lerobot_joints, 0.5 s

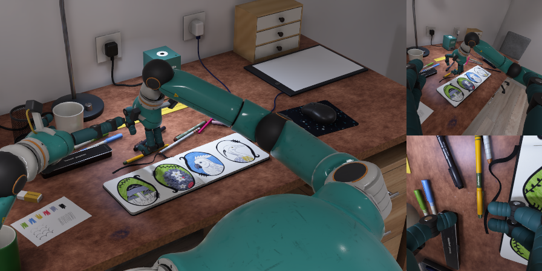R joints 106 39 -39 69 -125 96 36, 718 -115 59, 35 5 -94, -93 -8 -35, 36, tips 0 -30 130, 12 24 131, -12 24 131. L joints 60 73 29 136 -80 60 -61, 438 155 339, 55 -82 -16, -79 -57 24, 126, tips 0 75 145, 12 -74 147, -12 -74 147. Torso joints 278. Camera -554 583 974, 70 -49 -53, -57 -82 2
{"right_j1.pos": 106.2, "right_j2.pos": 39.3, "right_j3.pos": -39.2, "right_j4.pos": 69.0, "right_j5.pos": -125.2, "right_j6.pos": 95.8, "right_j7.pos": 36.1, "right_grip.pos": 29, "right_thumb_x.pos": 0.0, "right_thumb_y.pos": -29.7, "right_thumb_z.pos": 130.0, "right_index_x.pos": 11.5, "right_index_y.pos": 23.7, "right_index_z.pos": 131.0, "right_middle_x.pos": -11.5, "right_middle_y.pos": 23.6, "right_middle_z.pos": 130.8, "left_j1.pos": 60.1, "left_j2.pos": 72.8, "left_j3.pos": 28.9, "left_j4.pos": 135.8, "left_j5.pos": -80.4, "left_j6.pos": 60.2, "left_j7.pos": -60.9, "left_grip.pos": 100, "left_thumb_x.pos": 0.0, "left_thumb_y.pos": 75.1, "left_thumb_z.pos": 145.4, "left_index_x.pos": 11.5, "left_index_y.pos": -74.0, "left_index_z.pos": 146.5, "left_middle_x.pos": -11.5, "left_middle_y.pos": -74.0, "left_middle_z.pos": 146.6, "t1.pos": 277.8}

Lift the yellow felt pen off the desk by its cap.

{"right_j1.pos": 106.6, "right_j2.pos": 37.5, "right_j3.pos": -39.7, "right_j4.pos": 66.6, "right_j5.pos": -124.3, "right_j6.pos": 96.6, "right_j7.pos": 35.8, "right_grip.pos": 20, "right_thumb_x.pos": 0.0, "right_thumb_y.pos": -21.4, "right_thumb_z.pos": 128.9, "right_index_x.pos": 11.5, "right_index_y.pos": 19.3, "right_index_z.pos": 129.9, "right_middle_x.pos": -11.5, "right_middle_y.pos": 19.7, "right_middle_z.pos": 129.8, "left_j1.pos": 60.1, "left_j2.pos": 72.8, "left_j3.pos": 29.0, "left_j4.pos": 135.8, "left_j5.pos": -80.4, "left_j6.pos": 60.2, "left_j7.pos": -60.9, "left_grip.pos": 100, "left_thumb_x.pos": 0.0, "left_thumb_y.pos": 75.1, "left_thumb_z.pos": 145.4, "left_index_x.pos": 11.5, "left_index_y.pos": -74.0, "left_index_z.pos": 146.5, "left_middle_x.pos": -11.5, "left_middle_y.pos": -74.0, "left_middle_z.pos": 146.6, "t1.pos": 277.8}
